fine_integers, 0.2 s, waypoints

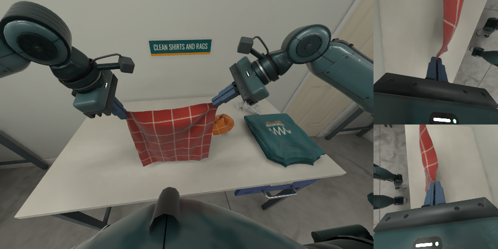R 421 -139 1178, 24 64 -73, 94 4 35, 2. L 417 141 1159, 31 -14 -94, -95 0 -32, 2. Base. Head -7 43. Camera 111 -10 1383, 73 -9 -68, -12 -99 0
42078,-13855,117807,-17538,-20729,-10139,187,41711,14119,115852,-20825,21228,-4941,191,0,0,0,-1188,7496

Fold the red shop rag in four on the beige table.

41340,-14080,117096,-17658,-20445,-10270,18,40923,14442,116849,-20429,20878,-4485,39,0,-15,-1,-1204,7502
